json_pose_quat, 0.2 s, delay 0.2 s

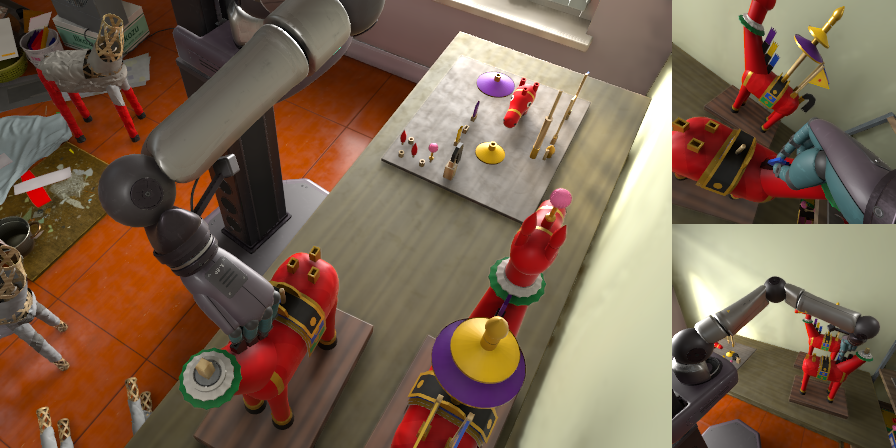R 458 -449 1021, 0 -1 -100, 99 11 0, 0, tips 15 36 124, 17 54 126, 6 45 64, -10 42 57, -22 41 51. Base. Camera 734 -622 1672, -37 45 -81, 77 63 0
{"arm": {"position": [0.458, -0.449, 1.021], "rotation": [0.004, 0.666, 0.746, -0.002], "gripper": 0.000, "thumb": [0.015, 0.036, 0.124], "index": [0.017, 0.054, 0.126], "middle": [0.006, 0.045, 0.064], "ring": [-0.010, 0.042, 0.057], "little": [-0.022, 0.041, 0.051]}, "base": [0.000, 0.000, 0.000]}

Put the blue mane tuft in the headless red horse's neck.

{"arm": {"position": [0.458, -0.449, 1.020], "gripper": 0.011, "thumb": [0.015, 0.029, 0.124], "index": [0.015, 0.065, 0.126], "middle": [0.006, 0.044, 0.071], "ring": [-0.010, 0.041, 0.061], "little": [-0.022, 0.039, 0.056]}}
